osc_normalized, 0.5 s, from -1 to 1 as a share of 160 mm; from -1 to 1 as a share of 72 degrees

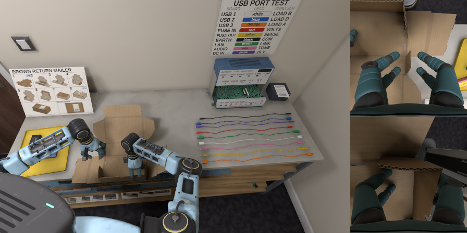R 396 -77 879, -32 -2 -95, -95 0 32, 62, tips 19 -40 130, 19 38 131, -19 39 131, -19 -37 131. L 481 119 974, 0 0 -100, 0 100 0, 34, tips 19 25 131, 19 -25 131, -19 -25 132, -19 26 131. Base. Camera 36 -216 1849, 59 -7 -80, -8 -100 3

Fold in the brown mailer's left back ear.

[0.000, 0.000, 0.000, 0.000, 0.000, 0.000, -0.13, -0.004, 0.009, 0.008, 0.000, 0.000, 0.000, 0.000, 0.000, 0.000, 0.000, 0.000, 0.000, 0.004, -0.001, -0.201, 0.000, 0.000, 0.000, -0.25, -0.001, 0.109, -0.001, 0.000, -0.108, -0.004, 0.000, -0.113, -0.006, 0.000, 0.106, 0.000, 0.000, 0.000, 0.000]
